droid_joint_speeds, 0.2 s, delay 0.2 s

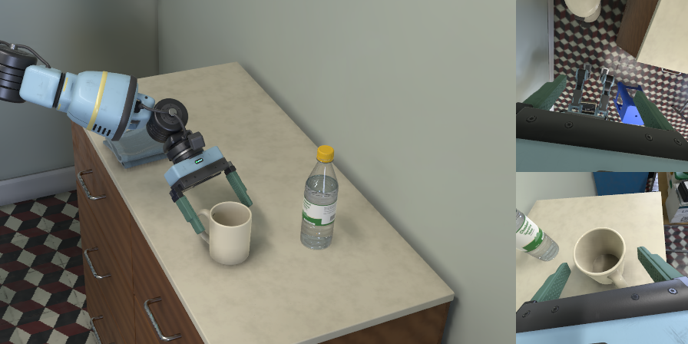R joints -20 106 27 62 57 -48 -99, 498 -855 84, 25 -75 -61, -95 -31 -1, 110. L joints 153 14 -81 103 -57 98 -86, 366 -1 277, 0 0 -100, 0 -100 0, 110. Torso joints 321. Camera -37 -2034 1068, 38 73 -56, 90 -43 5

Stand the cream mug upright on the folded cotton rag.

[-0.37, 0.15, 0.07, -0.38, 0.36, 0.23, -0.17, 0.00, 0.00, 0.00, 0.00, 0.00, 0.00, 0.00, 0.00, 0.00, 0.000]
